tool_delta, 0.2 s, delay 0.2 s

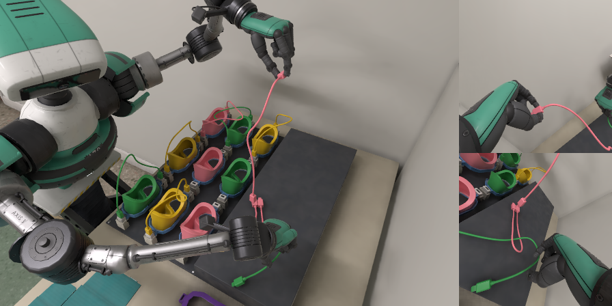R 102 664 378, 18 98 -10, 50 -1 87, 17, tips 15 25 125, 15 69 126, 7 43 74, -10 41 65, -22 39 60. L 113 327 620, 37 87 -32, -66 49 57, 3, tips 15 -34 125, 16 -60 125, 7 -45 63, -10 -43 56, -22 -42 51. Base. Camera 740, 0 67 74, 100 0 0

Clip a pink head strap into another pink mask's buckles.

R503548492506522554501t500500500i500499500m500500500r500499501l500500500 L415495530501502504497t502486496i502513495m500500500r500500500l500500500 B500500500
